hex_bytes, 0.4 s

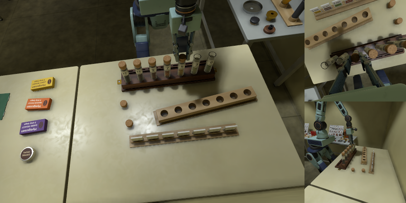R 79 555 474, 2 99 -14, -100 1 -9, 31. Base. Camera 728, -7 90 44, 100 8 0

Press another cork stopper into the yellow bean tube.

81C80173A800800800FFF800800800
